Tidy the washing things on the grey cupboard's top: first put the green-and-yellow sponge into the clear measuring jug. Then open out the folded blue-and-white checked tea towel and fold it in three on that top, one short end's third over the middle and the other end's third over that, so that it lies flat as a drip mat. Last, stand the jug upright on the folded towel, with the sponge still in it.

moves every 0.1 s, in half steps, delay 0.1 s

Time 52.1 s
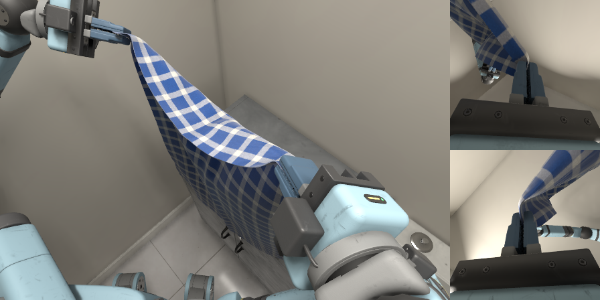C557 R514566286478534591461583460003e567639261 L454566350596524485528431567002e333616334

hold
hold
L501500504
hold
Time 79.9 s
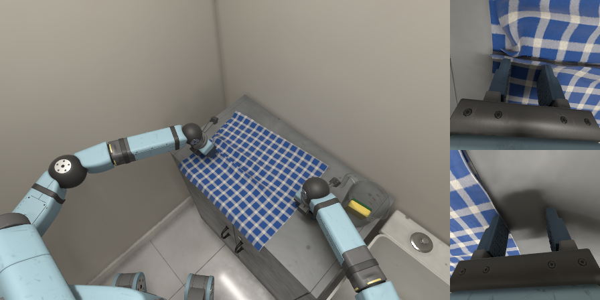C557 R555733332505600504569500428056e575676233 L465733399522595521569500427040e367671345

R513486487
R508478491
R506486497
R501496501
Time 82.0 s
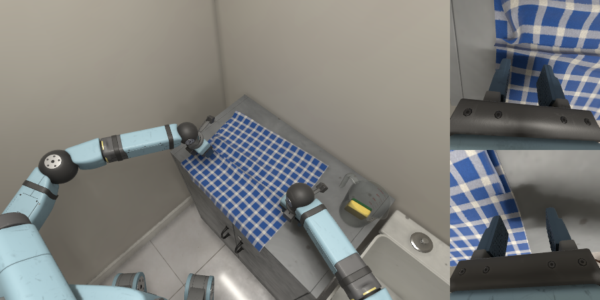C557 R540726326505600505569500428056e575676231 L462727395522595521569500427040e361666347

hold
L501500499
hold
hold
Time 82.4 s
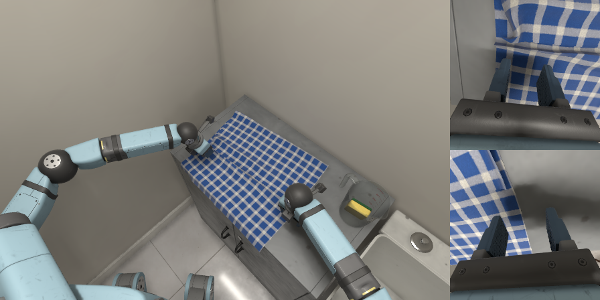C557 R540726326505600504569500428056e575676231 L462727395522595521569500427040e361666347

R500496500 L500496500
R500488500e500494503 L500488500e503482500
R500480500e500482503 L500478500e501474499
R500472500e500472503 L500472500e500472500
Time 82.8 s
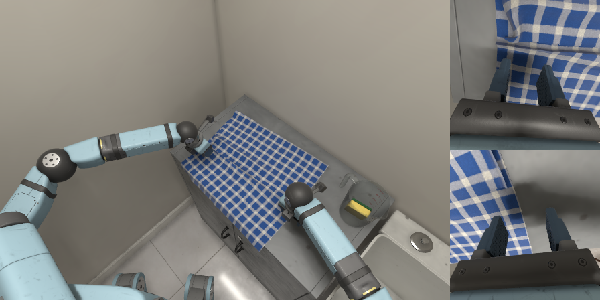C557 R540724326505600504569500428056e575675231 L462725395522595521569500427040e361664347

R500466500e500466500 L500468500e500468500
R499458501e500460500 L500458500e500458500
R500454500e500460500 L500452500e500456500
R500452500e500460500 L500452500e500456500
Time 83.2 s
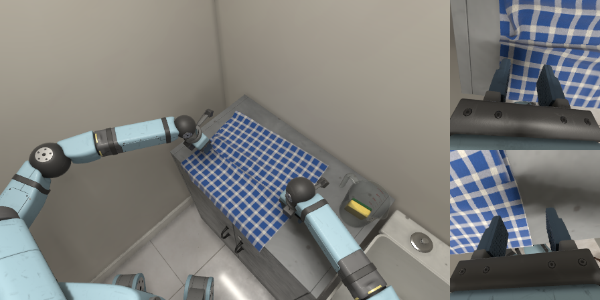C557 R539716326505600504569500428056e575668231 L462717395522595521569500427040e361657347

R500454500e500458500 L500456500e500456500
R500458500e500456500 L500458500e500458500
R500460500e500458500 L500458500e500460500
R500462500e500462500 L500462500e500462500
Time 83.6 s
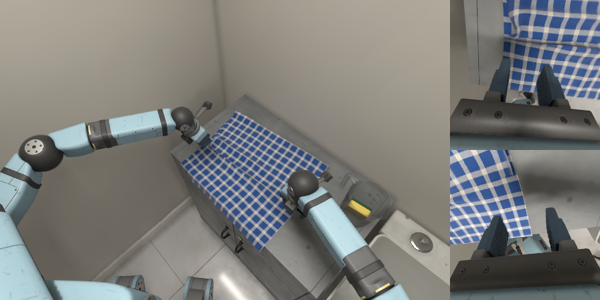C557 R539705326505600504569500428056e575656231 L462706395522595521569500427040e361645346

R500464500e500464500 L500464500e500464500
R500464500e500464500 L500464500e500464500
R500464500e500466500 L500464500e500464500
R500464500e500466500 L500464500e500464500
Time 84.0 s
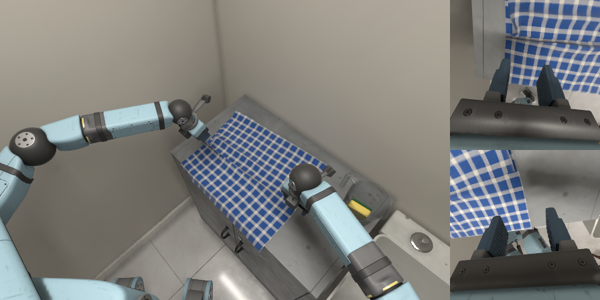C557 R539697326505600504569500428056e575648231 L462698395522595521569500427040e361637346

R500466500e500464500 L500468500e500466500
R500468500e500464500 L500468500e500466500
R500464500e500464500 L500464500e500464500
R500462500e500464500 L500460500e500462500
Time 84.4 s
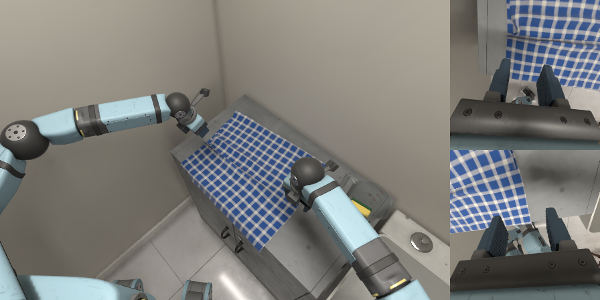C557 R539689326505600504569500428056e575640231 L462690395522595521569500427040e361629346

R500466500e500464500 L500464500e500466500
R500466500e500466500 L500466500e500466500
R500466500e500466500 L500468500e500466500
R500466500e500466500 L500466500e500466500
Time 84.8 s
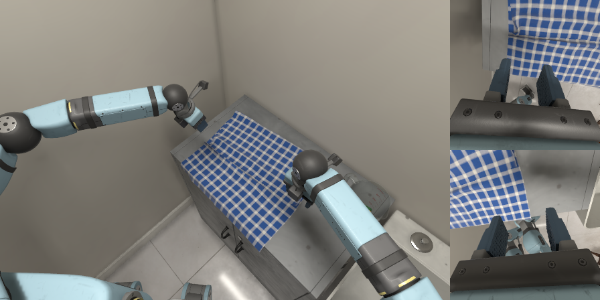C557 R539681326505600504569500428056e575633231 L462682395522595521569500427040e361621346

R500468500e500468500 L500468500e500468500
R500470500e500468500 L500470500e500468500
R500468500e500464500 L500468500e500466500
R500464500e500464500 L500464500e500464500
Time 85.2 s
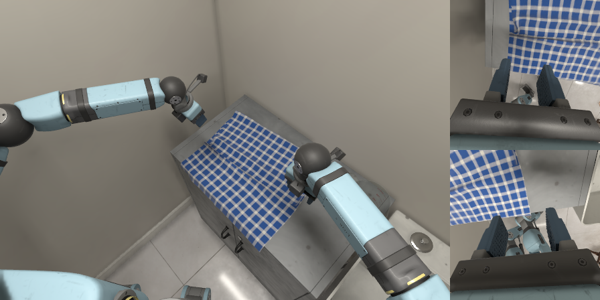C557 R539675326505600504569500428056e575627231 L462676395522595521569500427040e361616346

R500464500e500466500 L500464500e500466500
R500464500e500466500 L500466500e500466500
R500464500e500464500 L500464500e500464500
R500466500e500464500 L500464500e500464500
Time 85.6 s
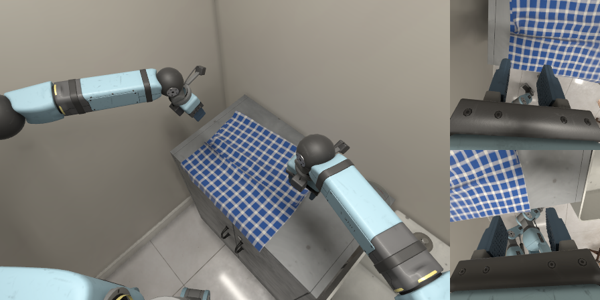C557 R539666326505600504569500428056e575617231 L462667395522595521569500427040e361606346

R500466500e500466500 L500464500e500466500
R500466500e500468500 L500468500e500468500
R500468500e500468500 L500468500e500468500
R500470500e500468500 L500468500e500468500
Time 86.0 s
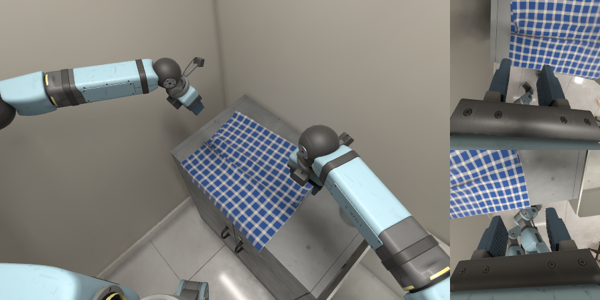C557 R539658326505600504569500428056e575610231 L462660395522595521569500427040e361599346

R500470500e500468500 L500470500e500468500
R500468500e500468500 L500468500e500468500
R500468500e500468500 L500468500e500468500
R500468500e500468500 L500468500e500468500
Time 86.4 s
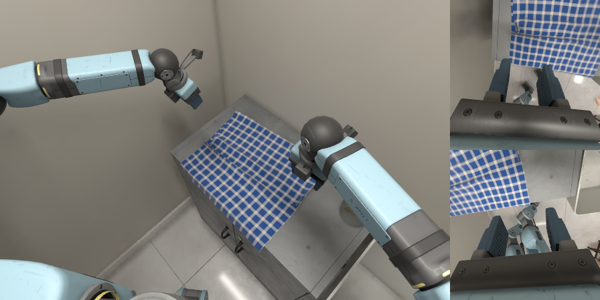C557 R539652326505600504569500428056e575603231 L462653395522595521569500427040e361592346

R500472500e500468500 L500472500e500470500
R500478500e500468500 L500478500e501474501
R500486500e501476501 L500486500e501482501
Re500488500 Le500490500
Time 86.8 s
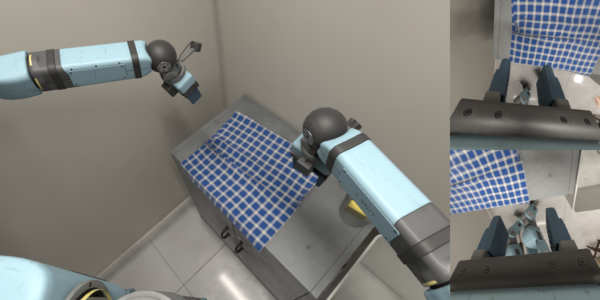C557 R539647326505600504569500428056e575596231 L462647395522595521569500427040e361586347

hold
hold
hold
hold
R468514513504496513500 L496514499506506503500
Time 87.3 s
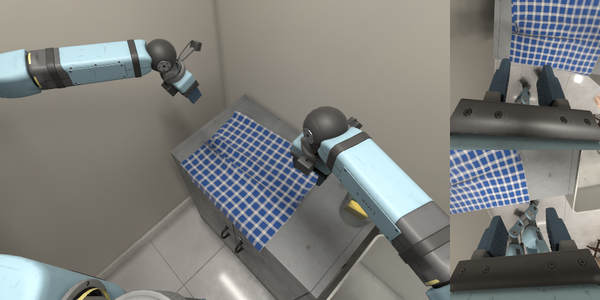C557 R539647326505600504569500428056e575596231 L462648395522595521569500427040e361586347

R437530527510490527500 L493532496509512506500
R424534532513488532500 L490540496510516507500
R424532529514490534500 L491538497510516507500
R422528525514492534500 L491536494511514506500
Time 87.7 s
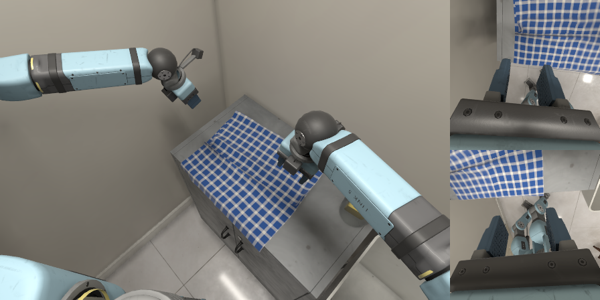C557 R529652330489599510572515432056e575596235 L461653395521595525563507422040e360587347

R422526522514496534500 L491536494511514506500
R424522520514498534500 L490536496510514507500e500502500
R424520520513500535500 L490538496510514507500
R427518520513502535500 L491536497513516507500
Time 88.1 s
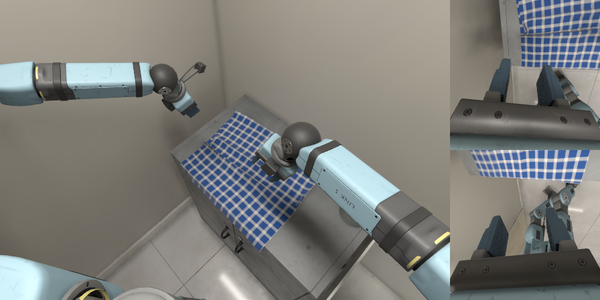C557 R512658336464591519567540438056e575596241 L459662393519593530553516417040e360589347

R431514519513504535497 L491538494511516506500
R435512517512508534500 L491536494510514507500
R436512519512512534500 L491536494510514507500
R442510519512514534500 L490536496511514506500
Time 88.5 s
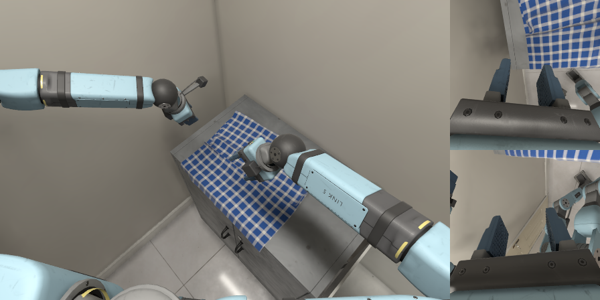C557 R496661340443577529552561440053e575597247 L457670393518592536542526413040e359591348

R448510516510516532500 L490536496511514506503
R455510517510518530500 L490536496510514507500
R461510517509522528500 L491536494510516507500
R466512517507524527500 L491536494510516507500
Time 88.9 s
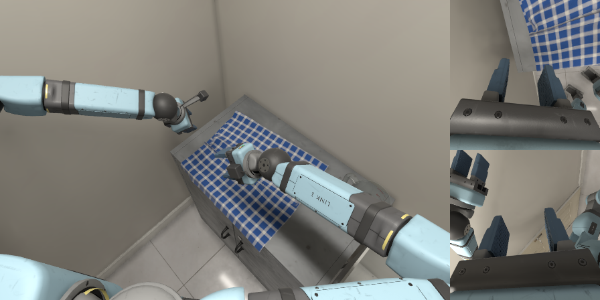C557 R484664344431559542528575441053e575599252 L455678392518589541531535412043e359594348

R473516516504526524500 L490536493511514506500e482544504
R480518514504528521500 L490536493511514506500e476554504
R485520513503528520500 L489534494510514507500e482542502
R490524510502530518500 L489532494510514507500e489526500
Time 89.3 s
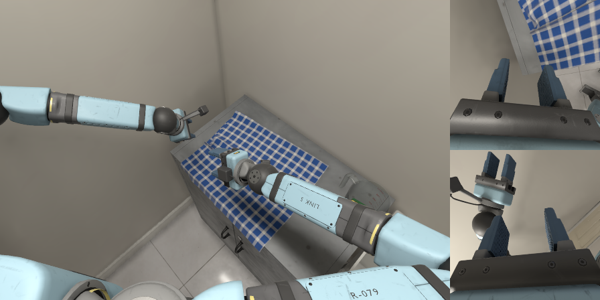C557 R478668348432542560499581441053e574605258 L452687390519586547517544412043e356603348

R497526509502532516500e494528514 L489534492511514506500
R501530504499534513500e493528516 L489534492511514506500e492524500
R507536501496534510500e494522517 L489534492510514507500e484536499
R510538499496534507500e493520518 L487534490510514507500e487530499
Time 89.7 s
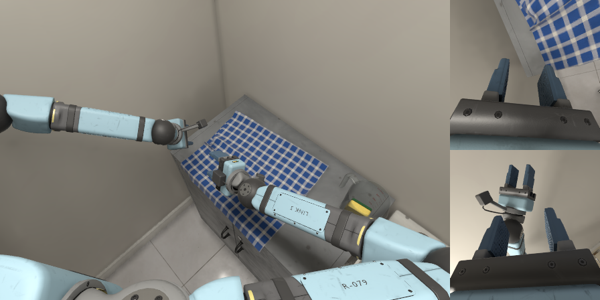C557 R478674349444535575475579444053e573610261 L450694388520583552505552415043e353609348

R514542494494536506497e493522518 L486534489511514506503
R518546487492536503500 L486532489511516506500
R521546484492536500500 L484532490510516507500e492522500
R522548477490534499500 L484532490510514507500e487526499
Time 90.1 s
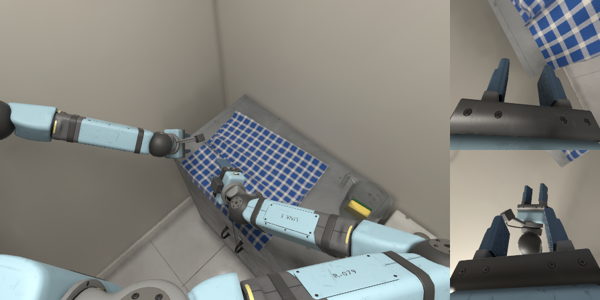C557 R480682348462537585460576449050e572614264 L447701386523580556494558419044e352612348

R522550472489534494500 L484532487511514506500e483530497
R525550466487534493500 L483530486511514506500e480526497
R524550462487532493500 L480530486510514507500
R527550456484532490500 L483530486511514508500
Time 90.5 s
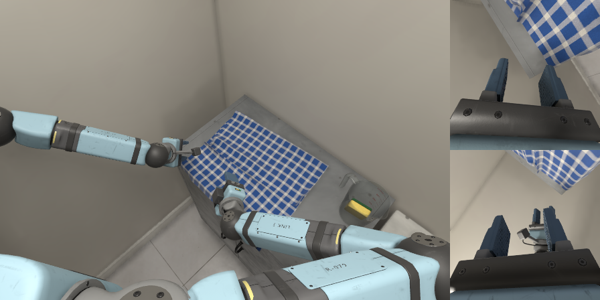C557 R486693342486545588449573455050e570619267 L444708384525576560483564425046e348618348

R525548452483532489500 L484530487511516506500e486522497
R524548448484530487500 L483532486511516506500e482530496
R524550445483528486500 L482532487510514507500e480534494
R526552442480526483500 L483532486510514507500
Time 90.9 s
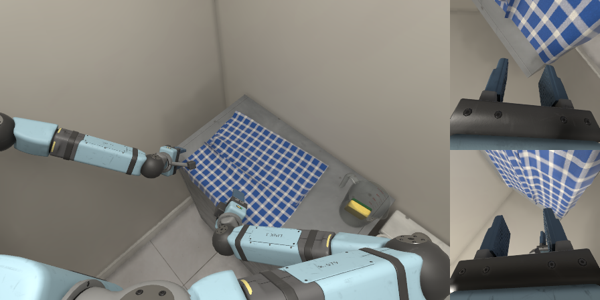C557 R492705330514556581445573459050e567627269 L439716380529572563470569435046e344625347

R526554439480526483500 L486534486510514507500
R525556435480524483500 L487536487509512506500e484536490
R524560433479522482500 L486540489509512506500e477548486
R522568432479522479500 L486542489510512504500e483544486
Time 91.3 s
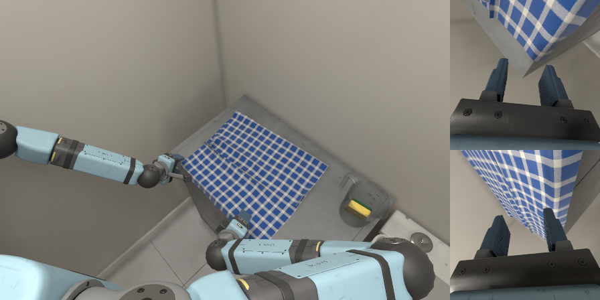C557 R497716317533564569446573459050e565633270 L437722378531569565461572442046e342630346

R521574433479520479497 L487542487509510503500e487542485
R517568446483514486500 L489542489507510504500e489540483
R512558465489510492500 L489542489509512506500e487540482
R507536482 L493528493e490528487
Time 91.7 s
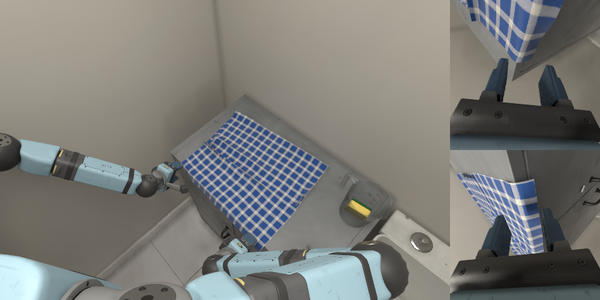C557 R502733303552567553451574454047e559645271 L433733375535566567453574452046e338641341

R501512496499502499500 Le496512496
R500502500
hold
hold
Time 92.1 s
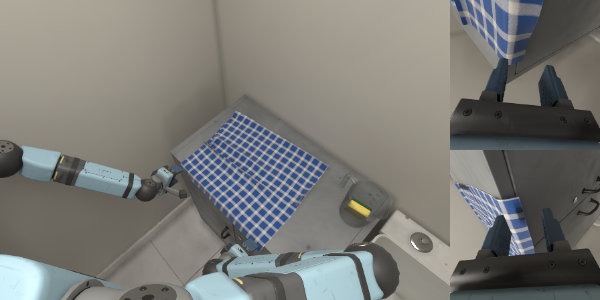C557 R502736301554567551451574454047e558646271 L433735374536565567451574454046e338643341

hold
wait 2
R500498500
hold
hold
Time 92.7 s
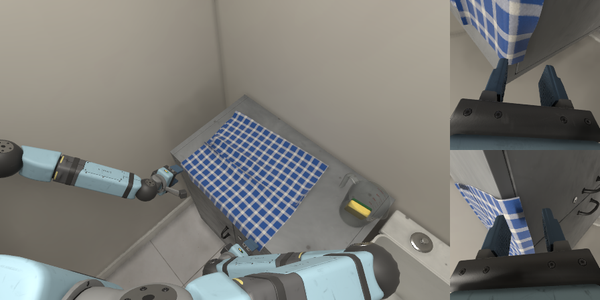C557 R502736301554567551451574454047e558646271 L433735374536565567451574454046e338643341

hold
R510502507504500496500 L507504507500508492503
R518506513508500491500 L516508515501514484500
R521508515511500489500 L517512520503516480500
R521506518511500489500e493504510 L517512520501518479500
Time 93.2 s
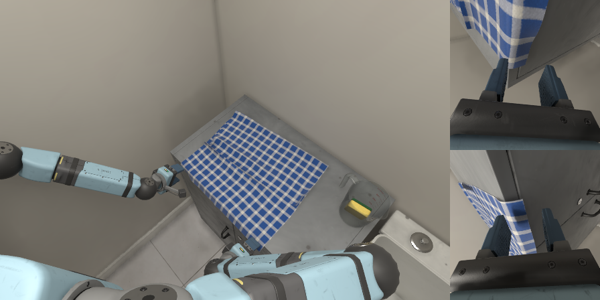C557 R504736303556564553453577457047e558646271 L435736376543562565454577457049e336645340

R521506518510500487500 L516510518500518480500
R520506517508500489500 L516510515501516482500
R513504507506500494500 L509506508500510489500
R504500501
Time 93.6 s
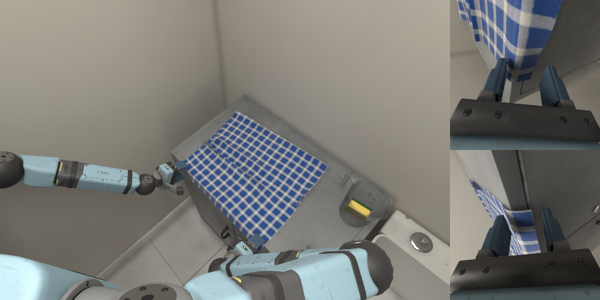C557 R509738307561554557460584463047e556647273 L438738380560554559460584463049e334652336

L500498500501500499500
hold
hold
hold
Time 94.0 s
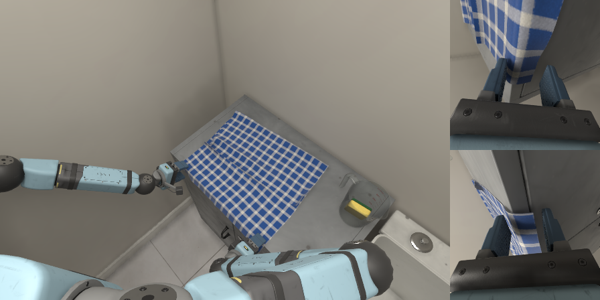C557 R510738307562553558461585464047e556648273 L439738380562553558462585464049e333653335

L500502500
hold
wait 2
L500502500
hold
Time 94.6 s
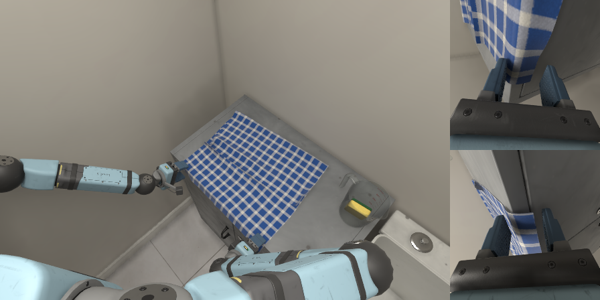C557 R510738307562553558461585464047e556648273 L439739380562553558462585464049e333653335

L503502503
L506500506
L506502506
L506502506
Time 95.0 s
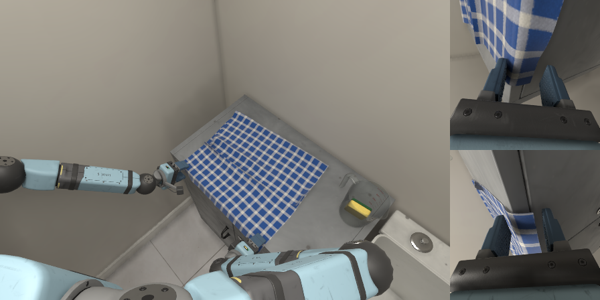C557 R510738307562553558461585464047e556648272 L439739381562553558462585464049e334654334

L506500506
L506500506
hold
hold
